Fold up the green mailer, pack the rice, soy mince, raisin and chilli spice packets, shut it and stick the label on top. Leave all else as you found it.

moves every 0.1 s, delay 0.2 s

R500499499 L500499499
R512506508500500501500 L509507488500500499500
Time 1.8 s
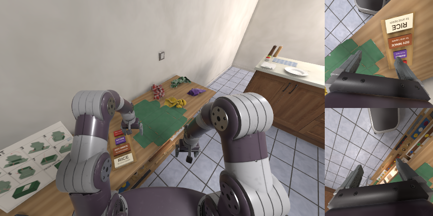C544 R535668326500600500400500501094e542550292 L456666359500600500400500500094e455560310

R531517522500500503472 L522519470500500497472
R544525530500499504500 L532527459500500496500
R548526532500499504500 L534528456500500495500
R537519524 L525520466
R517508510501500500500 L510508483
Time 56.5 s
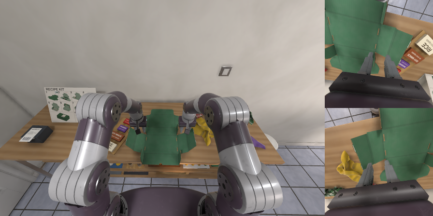C544 R537662364500599511400500500034e544561304 L467662363500599511400500500034e461559305

R485505483500486499500 L504503503499513501500
R471510467500471497510 L508507508498526501506
R465512461500465496500 L509508509498531501500
R465512461499465497510 L509507509498531501506
R465513462499465497500 L509508509498530502500
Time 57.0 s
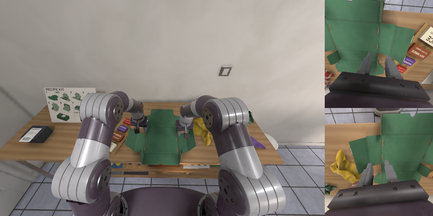C544 R531665357500599511402502480044e541560301 L469664365501600509402499519040e461561308

R465514463500465497510 L509508510499530502507
R464518468500465497500 L510508510499531501500
R462523475501465496508 L510508509498531501506
R460529484502465496500 L509509509498531501500
R459534492503466496508 L508511510499530501507
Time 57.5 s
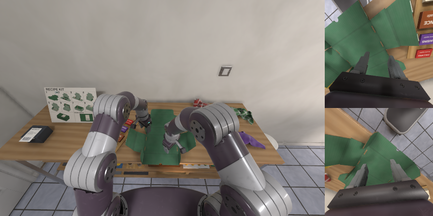C544 R514672339500599512430509429064e531560295 L473668370502600504425498566053e464568315

R458538496504466496500 L510520509499530501500
R461537498504468497508 L511532507499530501519
R476523499502479498500 L511544506500527501500
R491507499501492500500 L511549504501522500500
L508533501501512500500
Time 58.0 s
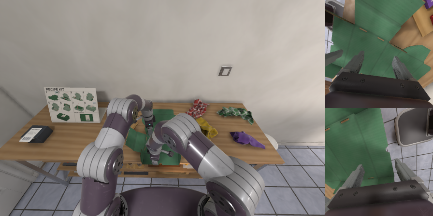C544 R491691334501598518493518402088e513575298 L479679376500600499480501598085e468579323

L503511499
hold
L500499498501500499500
L500499499
L500499500
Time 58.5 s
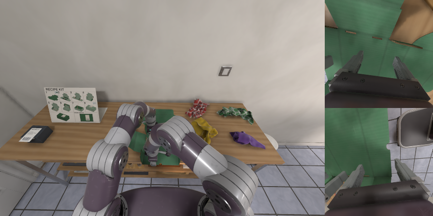C544 R488693334500598519500519402088e511576298 L482693377499600499500501600085e471589328

hold
hold
hold
R499510500 L498515500
R497521501 L496529501
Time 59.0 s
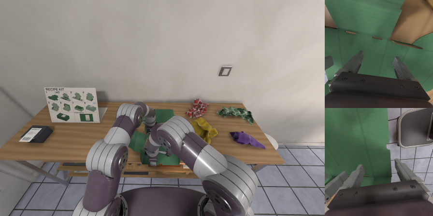C544 R488693334500598519500519402088e512577298 L482693377500600500500500600085e471589327

R496525502 L497526500
R495523502 L499514500
R498514500 L500508499
R500503500 L500505498
R501499506 L500506498
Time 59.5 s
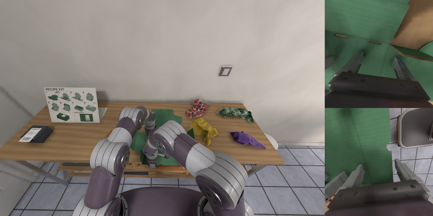C544 R487704335501598518500518402088e508585301 L481703378500600500500500600085e471596330

R501498511500501500500
R500491510499501500500
R500483507498501500500
R499476510497500501500
R499474514496500500500
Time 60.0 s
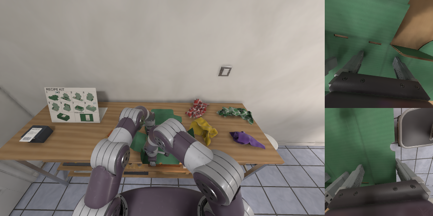C544 R487702339501599517499517401089e508586304 L481703379500600500500500600085e470597331

R499475518496500500500
R499478521497500501500
R499481524
R499484525502500501491
R498491516504500505500
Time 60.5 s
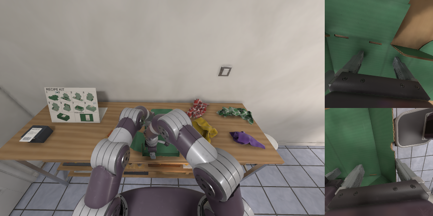C544 R487690346500600508499508400089e511578308 L481704379500600500500500600085e470597331

R498498504505499510466
R498503495502499516500
R500506491499498519472
R501506490495498521500
R499505490491499525476
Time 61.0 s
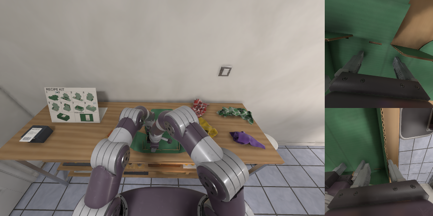C544 R486688349482598511499510401036e516576309 L481703379500600500500500600085e470597331

R497502493492500521500
R499502498496500511500
hold
hold
L500493504
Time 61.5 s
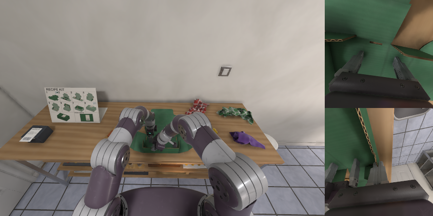C544 R485689346454589501498501400003e528582309 L481704379500600500500500600085e470597331

L500482513
L500483529502500500500
L498494536504501500509
L491501524
L485501508
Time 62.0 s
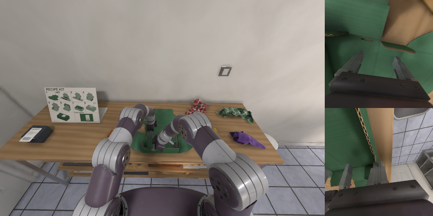C544 R485689346454589501498501400003e528582309 L481698387500600501501499600090e470598332

L479500499
L476500496
L484500494
L494500492
L500500491
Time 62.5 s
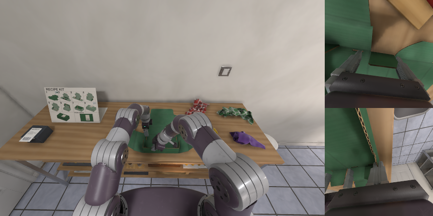C544 R485689346453588501498501400003e528582308 L471699390501600503501497600094e465601334

L501500488
L500497489
L500494490
L500492490
L500491488
